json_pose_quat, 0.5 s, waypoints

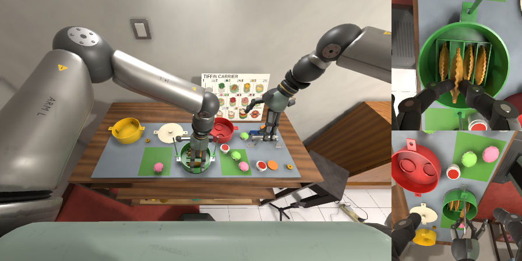R 506 -248 283, -3 38 -92, -97 -25 -7, 96, tips 0 -57 145, 23 100 131, 0 56 146, -23 102 129. L 441 -8 131, 3 9 -100, 100 0 3, 5, tips 0 11 145, 23 -95 136, 0 -12 147, -23 -89 139. Base. Head 0 52. Camera 131 -3 695, 61 0 -79, 0 -100 0
{"right": {"position": [0.506, -0.248, 0.283], "rotation": [0.143, -0.779, 0.597, 0.131], "gripper": 0.096, "thumb": [0.000, -0.057, 0.145], "index": [0.023, 0.100, 0.131], "middle": [0.000, 0.056, 0.146], "ring": [-0.023, 0.102, 0.129]}, "left": {"position": [0.441, -0.008, 0.131], "rotation": [0.022, -0.706, -0.706, -0.043], "gripper": 0.005, "thumb": [0.000, 0.011, 0.145], "index": [0.023, -0.095, 0.136], "middle": [0.000, -0.012, 0.147], "ring": [-0.023, -0.089, 0.139]}, "base": [0.000, 0.000, 0.000], "head": [-0.001, 0.907]}

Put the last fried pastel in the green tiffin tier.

{"right": {"position": [0.506, -0.247, 0.283], "gripper": 0.097, "thumb": [0.000, -0.058, 0.145], "index": [0.023, 0.103, 0.128]}, "left": {"position": [0.441, -0.007, 0.105], "rotation": [0.020, -0.704, -0.709, -0.042], "gripper": 0.000, "thumb": [0.000, 0.006, 0.143], "middle": [0.000, -0.003, 0.143]}, "head": [0.001, 0.907]}
